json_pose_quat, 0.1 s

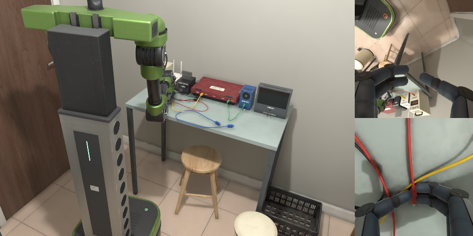R 581 -159 1, 1 5 -100, -98 18 0, 4, tips 0 -11 128, 12 10 130, -12 10 131. L 441 341 200, 19 -24 -95, 78 62 0, 18, tips 0 18 129, 12 -17 130, -12 -17 130. Base. Camera -1130 -674 1003, 82 22 -53, 27 -96 2
{"right": {"position": [0.581, -0.159, 0.001], "rotation": [0.022, -0.639, 0.769, 0.016], "gripper": 0.004, "thumb": [0.000, -0.011, 0.128], "index": [0.012, 0.010, 0.130], "middle": [-0.012, 0.010, 0.131]}, "left": {"position": [0.441, 0.341, 0.200], "rotation": [0.141, 0.428, 0.890, -0.068], "gripper": 0.018, "thumb": [0.000, 0.018, 0.129], "index": [0.012, -0.017, 0.130], "middle": [-0.012, -0.017, 0.130]}, "base": [0.000, 0.000, 0.000]}

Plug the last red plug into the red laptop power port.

{"right": {"position": [0.581, -0.159, 0.015], "rotation": [0.023, -0.639, 0.769, 0.016], "gripper": 0.000, "thumb": [0.000, -0.003, 0.123], "index": [0.012, 0.003, 0.127], "middle": [-0.012, 0.002, 0.127]}, "left": {"position": [0.441, 0.341, 0.201], "rotation": [0.141, 0.428, 0.890, -0.069], "index": [0.012, -0.017, 0.131], "middle": [-0.012, -0.017, 0.131]}}
